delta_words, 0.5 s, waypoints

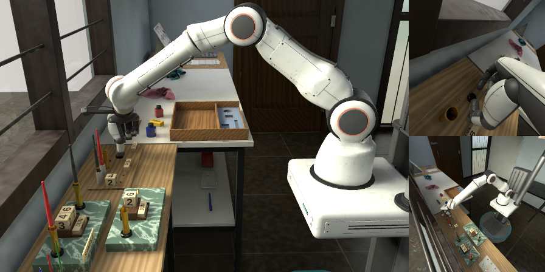R -305 562 1194, -1 100 2, -28 -2 96, 15, tips 25 41 154, 25 93 156, 9 62 105, -14 57 94, -30 55 85. Base. Camera 592, 0 39 92, 100 1 0

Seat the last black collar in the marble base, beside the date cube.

R right 1 down 17 away 1 cw 1 open 1t500499500i500500500m500500500r500500500l500499500
